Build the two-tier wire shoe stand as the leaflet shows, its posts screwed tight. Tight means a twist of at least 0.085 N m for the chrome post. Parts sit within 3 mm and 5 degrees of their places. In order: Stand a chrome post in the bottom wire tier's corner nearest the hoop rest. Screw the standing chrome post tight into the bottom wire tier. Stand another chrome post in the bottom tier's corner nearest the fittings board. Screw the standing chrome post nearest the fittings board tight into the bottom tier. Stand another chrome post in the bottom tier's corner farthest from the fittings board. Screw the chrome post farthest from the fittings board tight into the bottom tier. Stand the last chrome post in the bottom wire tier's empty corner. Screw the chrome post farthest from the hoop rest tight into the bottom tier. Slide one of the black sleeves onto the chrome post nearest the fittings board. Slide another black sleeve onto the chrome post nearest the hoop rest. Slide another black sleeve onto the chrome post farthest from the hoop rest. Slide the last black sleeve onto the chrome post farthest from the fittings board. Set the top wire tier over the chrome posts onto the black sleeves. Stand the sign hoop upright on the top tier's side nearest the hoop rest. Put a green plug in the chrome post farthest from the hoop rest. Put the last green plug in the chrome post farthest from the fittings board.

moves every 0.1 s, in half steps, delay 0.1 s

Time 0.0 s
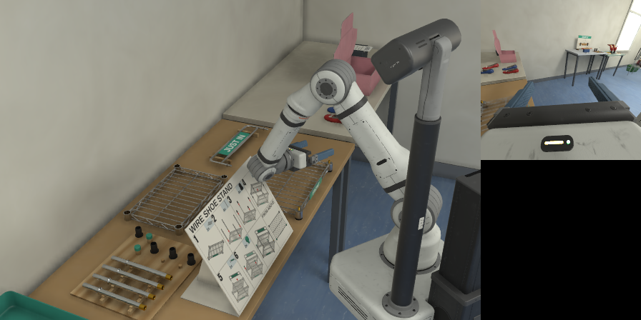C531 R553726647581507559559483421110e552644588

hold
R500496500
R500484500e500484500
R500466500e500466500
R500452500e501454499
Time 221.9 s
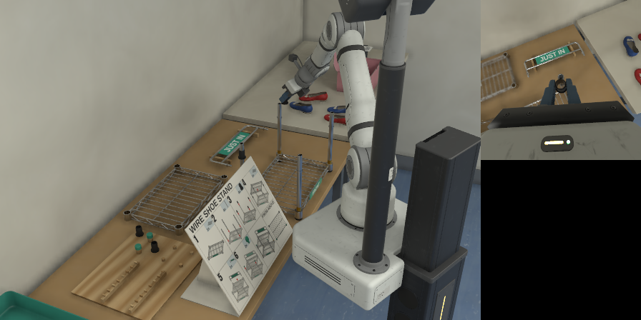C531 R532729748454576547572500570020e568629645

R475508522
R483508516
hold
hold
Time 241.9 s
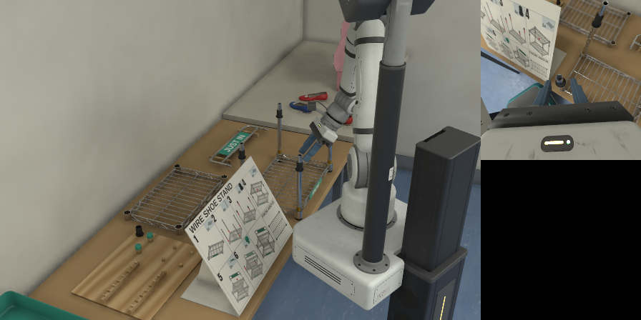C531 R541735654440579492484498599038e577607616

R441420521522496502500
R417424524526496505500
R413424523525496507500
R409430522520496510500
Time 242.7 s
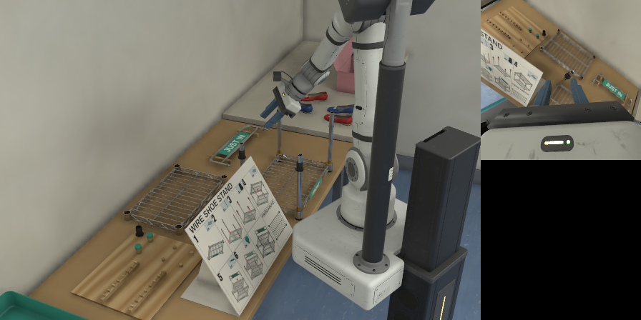C531 R507707660433574509481472594038e571599591

R395536483489498503500
R400554478485498500500
R407564475484498498500
R412570473486498498500
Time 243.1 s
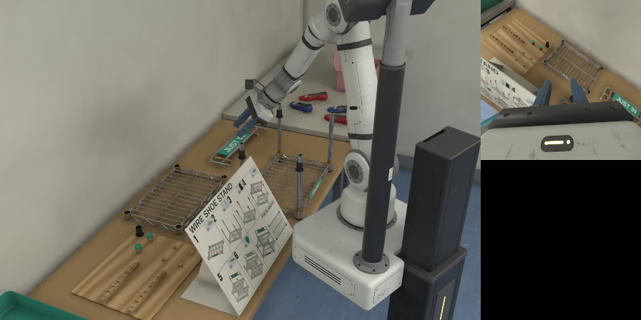C531 R485715656433574501480480596038e561603600

R412570473486500496500
R412570473489502495500
R412570474489502495500
R412570474490502497500
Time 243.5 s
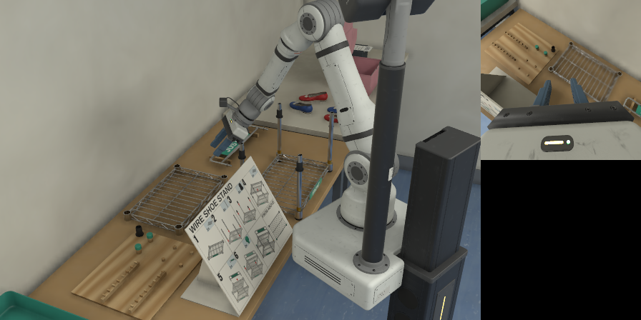C531 R467730650435576495479489597038e546610610

R412570474492502498500
R412570474492504498500
R412568474495506497500
R411568476495506497500
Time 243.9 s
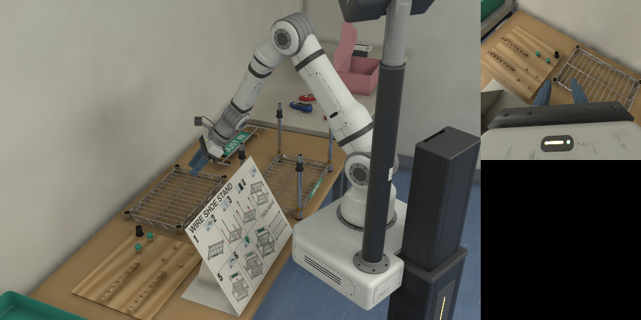C531 R448744645436577491481495598038e529621615

R411568476496506499500
R411570476496506501500
R413568477496508501500
R411568476498508501500
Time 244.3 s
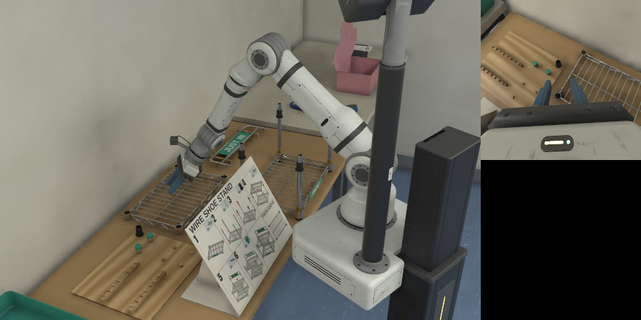C531 R429758639437577492485499599038e513634616

R412568479498508501500
R420572481497508503500
R436576485499508504500
R461570490
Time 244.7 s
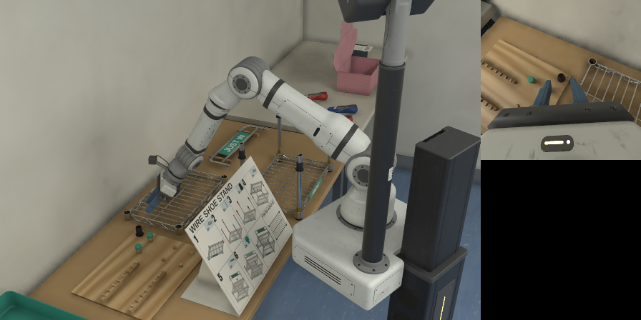C531 R411773635435576494491501600038e499650614

R485558496
R499534502
hold
hold
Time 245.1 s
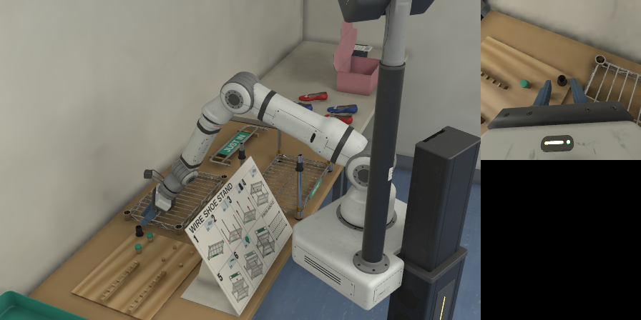C531 R408783634435576495492500600038e494661614

hold
hold
R487516501
R473530501500502500500
R473538501
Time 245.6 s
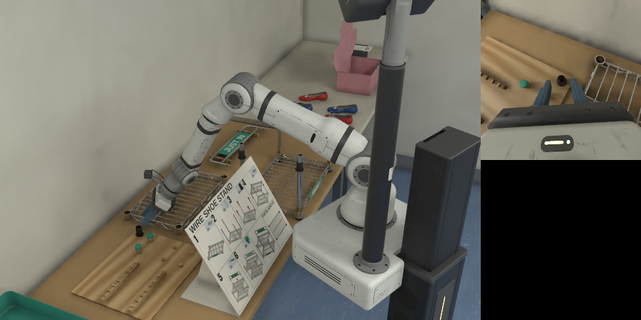C531 R407784634435576495492500600038e493662614

R482536499
R488534499
R490530497
R494518498
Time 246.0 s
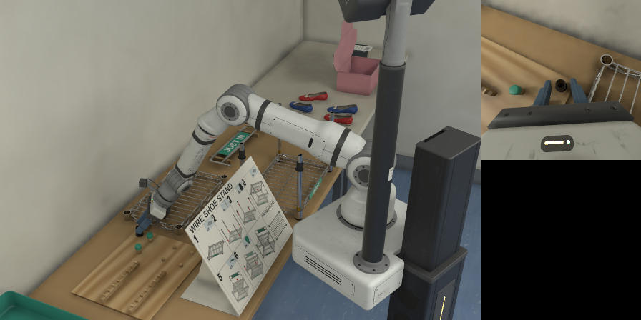C531 R402792634435576495493500600038e490671614

hold
hold
hold
hold
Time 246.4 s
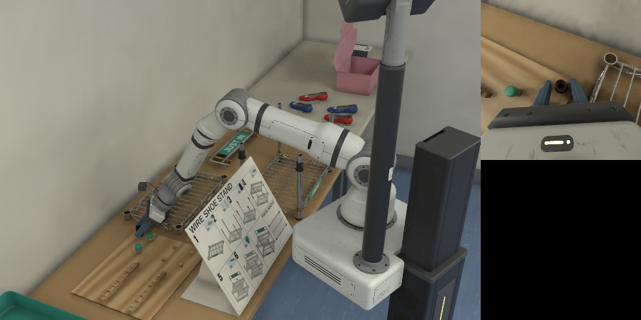C531 R402794634435576495493500600038e489673614

R500498500500500500478
hold
hold
hold
R502500501
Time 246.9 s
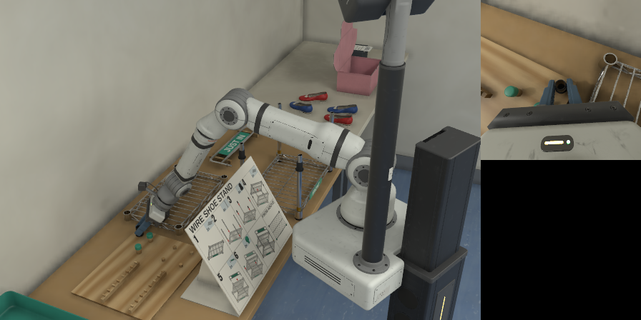C531 R402794634435576495493500600021e489673614

hold
R500500500500500500495
hold
R500500500
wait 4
R500474500
R502448501
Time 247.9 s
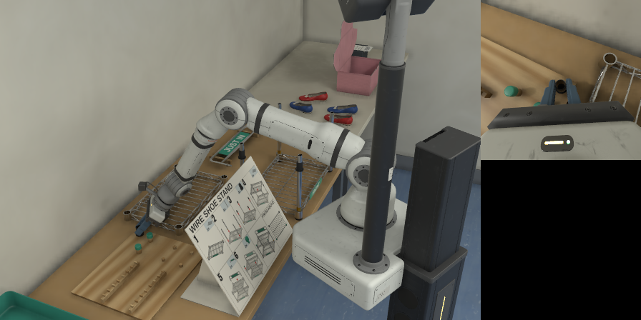C531 R402794634435576495493500600020e489673614

R511426507498502499500
R523424516499504498500
R543426534499508498500
R562434547499512496500
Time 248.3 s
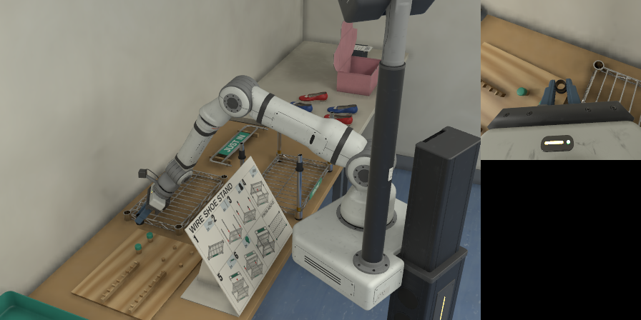C531 R404781636435576496495501600020e493661613

R574440557497514495500
R575442559497514497500
R575442559499516498500
R574442557501516498500
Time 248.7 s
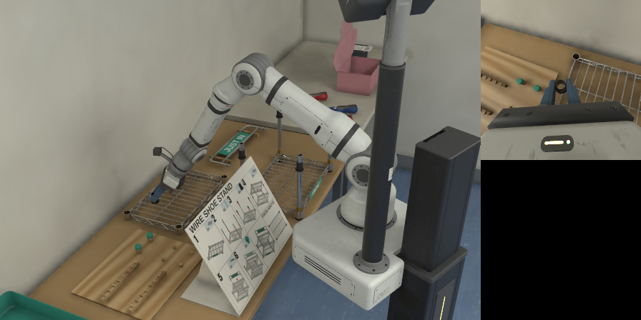C531 R418767647437577501504503600020e503647617

R574442557501516498500
R573442559500516500500
R573442561500516500500
R575442559502516501500
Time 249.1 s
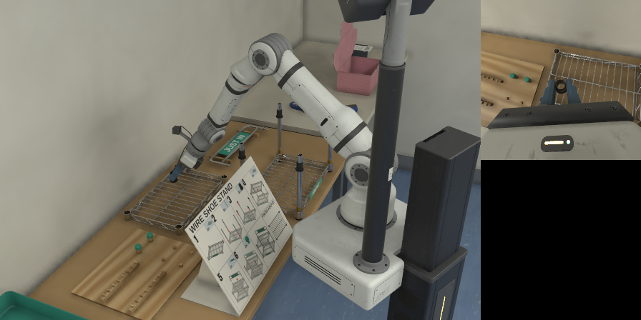C531 R433755659438578508516503599020e516635620

R576442557502518501500
R578444558501518502500
R580448558501518502500
R582452557502518501500
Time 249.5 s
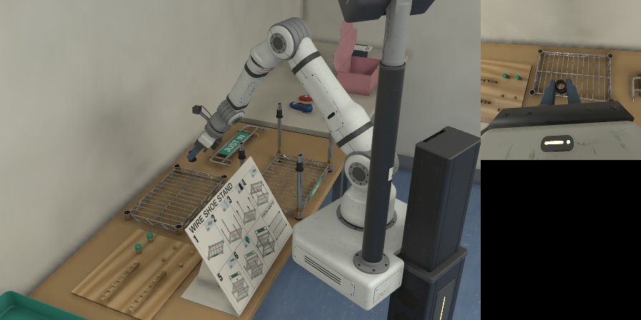C531 R450742672438577517528502596020e528625621

R585454554502520501500
R588456552502520501500
R592460551502520501500
R592464549502520501500
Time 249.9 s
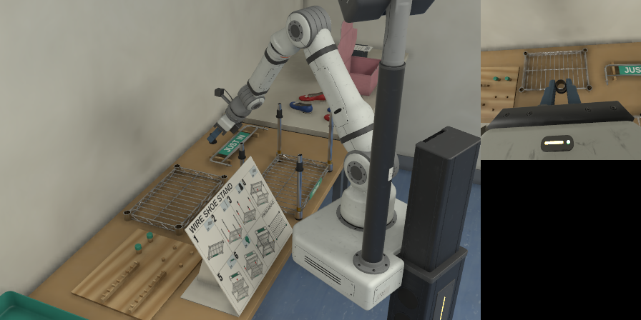C531 R468732684440576526541501591020e541617620

R595468548502520501500
R597472546502522501500
R600476545500522500500
R603480542500522500500
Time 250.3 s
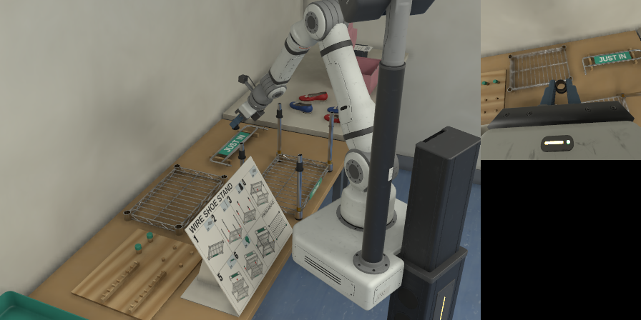C531 R488725695444575536555501584020e552612618

R603482540501522498500
R606486538501524498500
R606490536501524498500
R607494534498524499500
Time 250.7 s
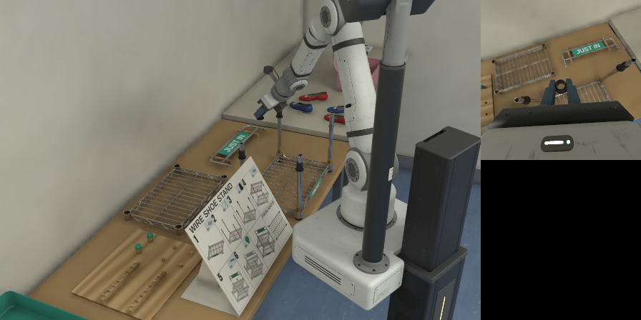C531 R510721703451575544568501574020e561609617

R608498531498524499500
R608500529498524499500
R608500529499524498500
R610500531501524498500
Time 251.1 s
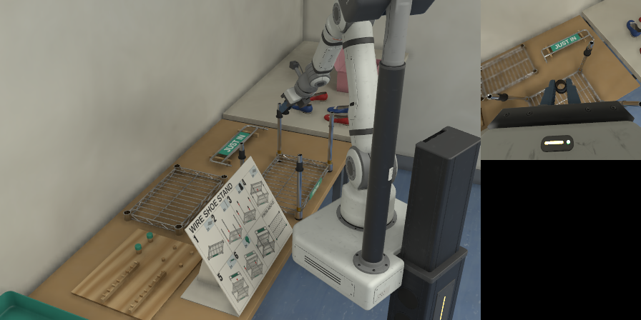C531 R533721710459576551579501561020e569608617

R610500531501522498500
R610500529500522500500
R608498529500524500500
R606502528501524498500
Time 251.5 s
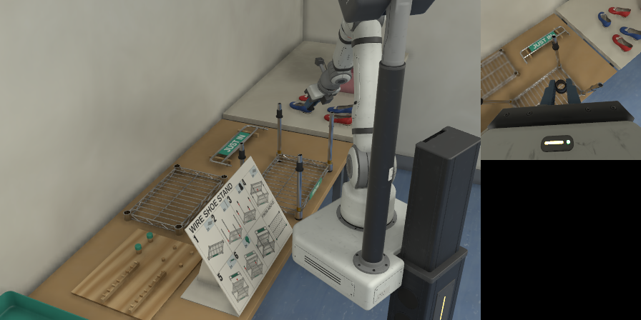C531 R556721717469576557588501547020e576608618

R592518527501520498500
R575534522502514501500
R544540512500508500500
R515536504501504498500
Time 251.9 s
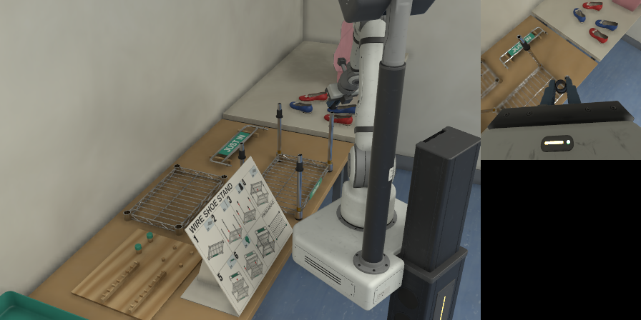C531 R576724722477576561594501534020e583611623

R500520500
R498508499
hold
hold
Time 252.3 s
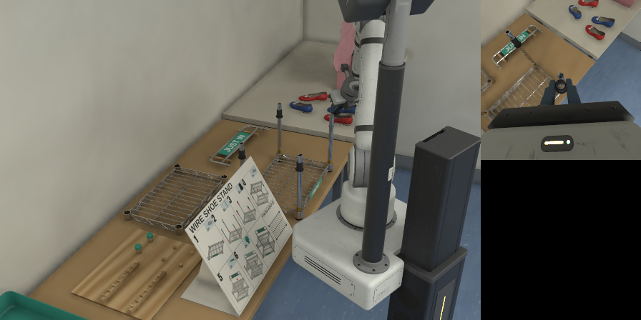C531 R578729723479576562595500532020e584613627

hold
R494502515
R490504530
R488508536
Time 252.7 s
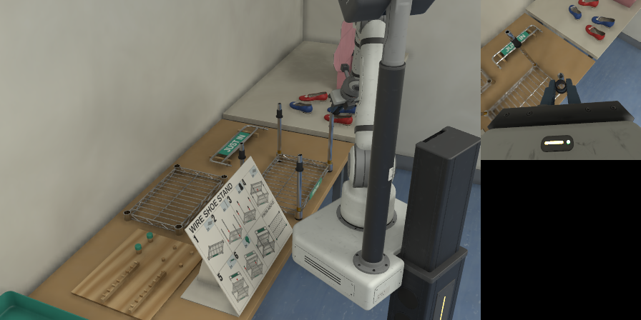C531 R578730724479576562595500532020e583614627

R490510530
R493504517
hold
hold
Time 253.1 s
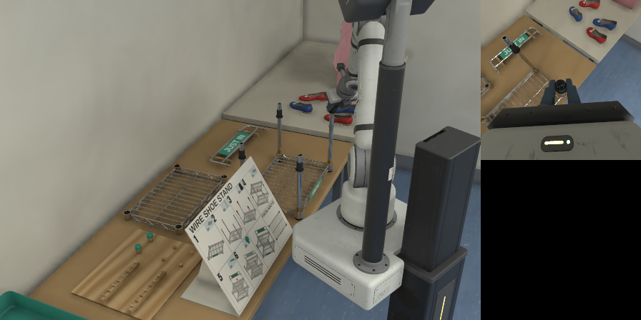C531 R576731730479576561595500533020e583616632

R500500500
hold
hold
R500500500
R500504500
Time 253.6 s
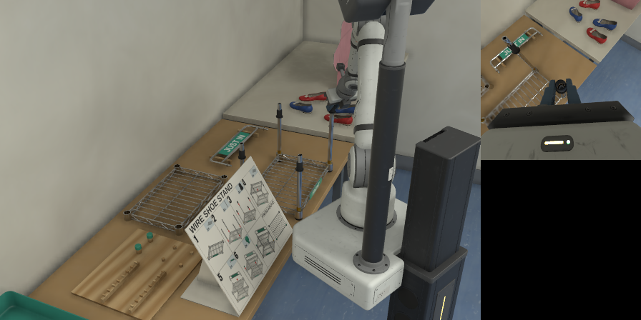C531 R575731730479576562595500533020e583617632

R500510500
R500512500
R500512500
R500510500
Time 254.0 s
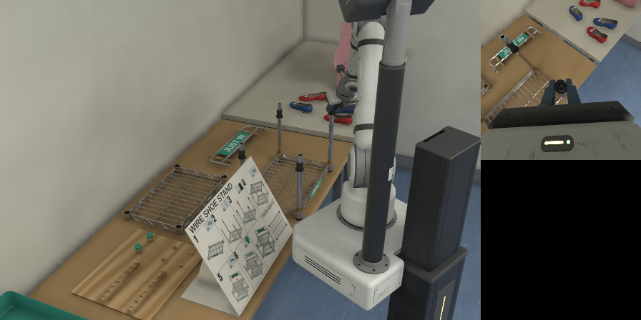C531 R575733730479576562595500533020e583617633

R500512500
R500512500
R500510500
R500510500
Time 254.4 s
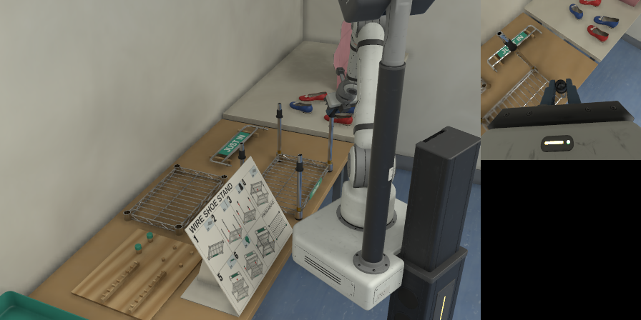C531 R575736730479576561595500533020e583619635

R500510500
R500512500
R500512500
R501512498
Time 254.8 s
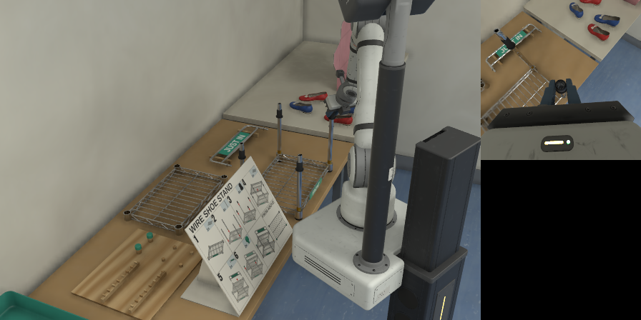C531 R575738730479576562595500533020e583620636

R501510498
R500510500
R500510500
R500512500
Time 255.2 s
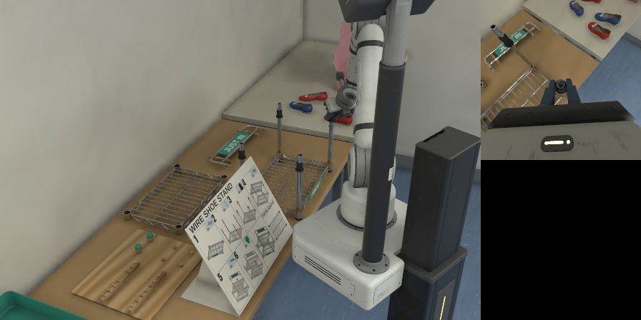C531 R575741730479576562595500533020e583621637

R500512500
R500512500
R500510500
R500510500
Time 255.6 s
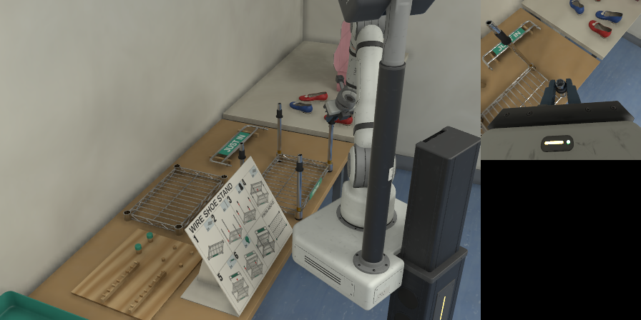C531 R575743730479576561595500533020e583622639

R500510500
R500510500
R500510500
R500512500
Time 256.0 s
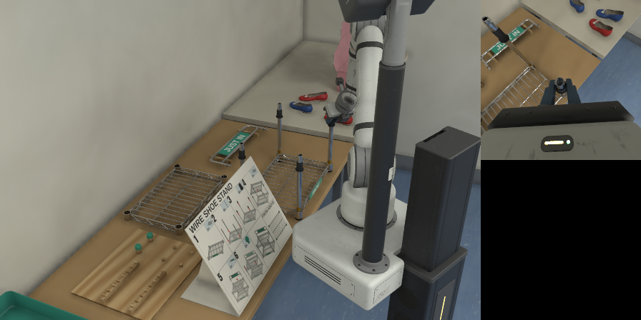C531 R575745730479576562595500532020e583624640

R500512500
R500500500
hold
hold
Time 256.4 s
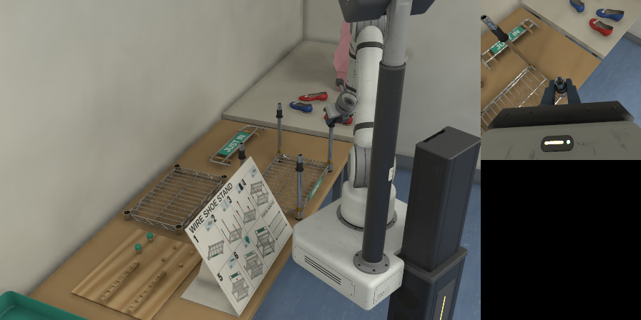C531 R575746730479576562595500532020e583624641

hold
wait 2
R500500500500500500540
R500500500500500500540
R500500500500500500540
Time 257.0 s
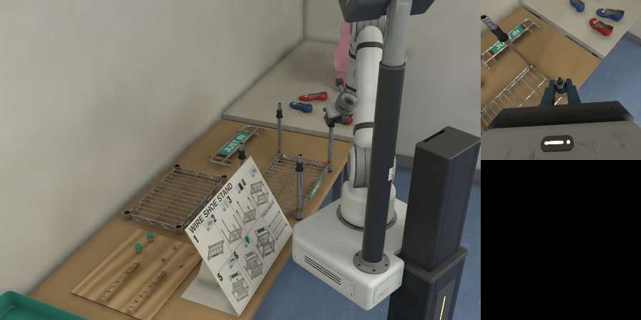C531 R575746730479576562595500533021e583624641

R500500500500500500537
hold
hold
hold
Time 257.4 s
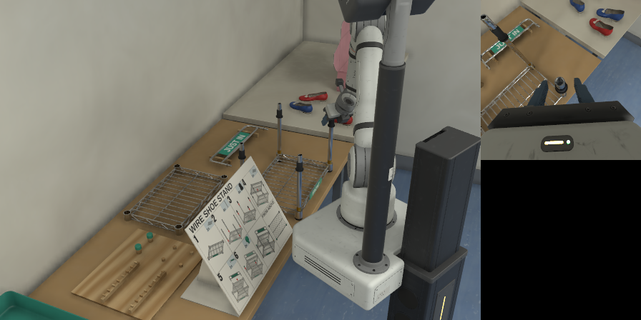C531 R575746730479576562595500533057e583624641

hold
R501494496
R506476485
R507454473
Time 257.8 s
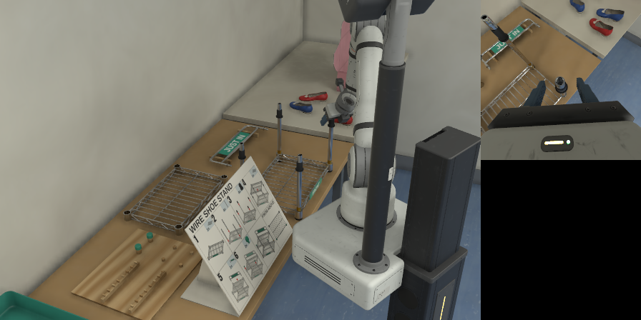C531 R575745730479576561595500533062e583624641

R503434464502498501500
R490426460502496501500
R460426465504492501500
R429432471504486499500
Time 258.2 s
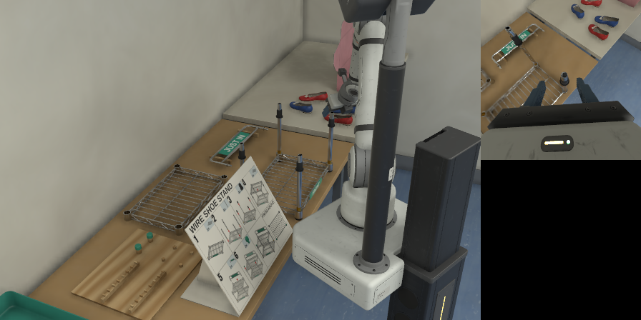C531 R575731722477575562594500534062e583615629

R414436475506484500500
R411438476506484500500
R409440476508484500500
R405444475508484502500
